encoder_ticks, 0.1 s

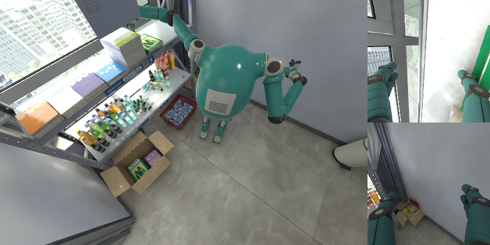R joints -23 24 43 134 107 -47 41, 331 -386 1000, 91 41 -7, 40 -91 -9, 126, tips 0 -75 146, 12 74 147, -12 74 147. L joints 110 70 95 60 -80 -67 -38, 225 910 1142, 20 61 -77, -23 -73 -64, 123, tips 0 69 147, 12 -71 146, -12 -71 147. Torso joints 461. Base. Camera -766 -9 1692, 44 23 -87, 34 -94 -8
1785,2322,2535,3573,3269,1518,2513,126,0,-75,146,12,74,147,-12,74,147,3301,2842,3131,2729,1139,1286,1611,123,0,69,147,12,-71,146,-12,-71,147,461,0,0,2048

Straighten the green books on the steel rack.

1785,2321,2536,3573,3269,1518,2513,126,0,-75,146,12,74,147,-12,74,147,3304,2832,3128,2751,1141,1282,1600,126,0,74,145,12,-71,146,-12,-71,146,461,0,0,2048
